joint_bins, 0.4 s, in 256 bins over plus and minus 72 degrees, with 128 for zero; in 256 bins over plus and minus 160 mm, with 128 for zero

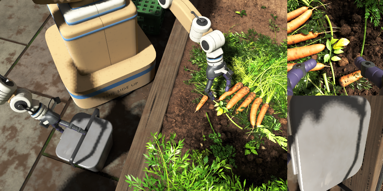R joints 43 51 -73 82 -14 -7 48, 436 -287 240, 43 40 -81, 58 56 59, 126, tips 0 -79 144, 0 89 139. L joints 34 2 4 74 1 -58 89, 586 328 303, 52 6 -85, 8 -100 -2, 61, tips 0 39 147, 0 -38 147. Torso joints 96. Camera 858 -175 1128, -43 22 -87, 46 89 0

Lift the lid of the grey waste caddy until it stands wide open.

129 120 127 115 127 130 125 255 128 133 130 128 139 121 128 128 128 128 128 128 128 123 128 128 128 128 128 128 128
